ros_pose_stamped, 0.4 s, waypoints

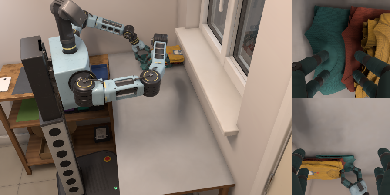R 511 110 180, 8 42 -91, -98 18 0, 112, tips 18 -66 131, 19 66 131, -19 66 131, -19 -66 131. L 528 394 48, 44 -8 -90, 88 -16 45, 40, tips 19 29 131, 19 -27 131, -19 -27 131, -19 28 131. Base. Camera 36 -1211 1119, 22 73 -65, 95 -32 -3
right_pose: {position: {x: 0.5106, y: 0.1104, z: 0.1802}, orientation: {x: -0.627, y: 0.749, z: 0.138, w: 0.166}}
right_gripper: {position: 0.1117}
right_thumb: {thumb_x: 0.0183, thumb_y: -0.0656, thumb_z: 0.1308}
right_index: {index_x: 0.0186, index_y: 0.0665, index_z: 0.1309}
right_middle: {middle_x: -0.0186, middle_y: 0.0664, middle_z: 0.1310}
right_ring: {ring_x: -0.0186, ring_y: -0.0662, ring_z: 0.1311}
left_pose: {position: {x: 0.5281, y: 0.3944, z: 0.0480}, orientation: {x: 0.748, y: 0.623, z: 0.148, w: 0.174}}
left_gripper: {position: 0.0396}
left_thumb: {thumb_x: 0.0187, thumb_y: 0.0286, thumb_z: 0.1306}
left_index: {index_x: 0.0186, index_y: -0.0272, index_z: 0.1312}
left_middle: {middle_x: -0.0186, middle_y: -0.0272, middle_z: 0.1312}
left_ring: {ring_x: -0.0186, ring_y: 0.0276, ring_z: 0.1307}
base: {forward: 0.0000, left: 0.0000, turn_left: 0.000}

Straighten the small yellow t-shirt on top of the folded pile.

right_thumb: {thumb_x: 0.0183, thumb_y: -0.0658, thumb_z: 0.1307}
right_index: {index_x: 0.0186, index_y: 0.0664, index_z: 0.1310}
right_middle: {middle_x: -0.0186, middle_y: 0.0663, middle_z: 0.1310}
right_ring: {ring_x: -0.0186, ring_y: -0.0661, ring_z: 0.1312}
left_pose: {position: {x: 0.5300, y: 0.3951, z: 0.0638}, orientation: {x: 0.737, y: 0.615, z: 0.180, w: 0.214}}
left_gripper: {position: 0.0409}
left_thumb: {thumb_x: 0.0187, thumb_y: 0.0292, thumb_z: 0.1304}
left_index: {index_x: 0.0186, index_y: -0.0291, index_z: 0.1311}
left_middle: {middle_x: -0.0186, middle_y: -0.0288, middle_z: 0.1312}
left_ring: {ring_x: -0.0186, ring_y: 0.0278, ring_z: 0.1308}
base: {forward: 0.0000, left: -0.0001, turn_left: 0.000}
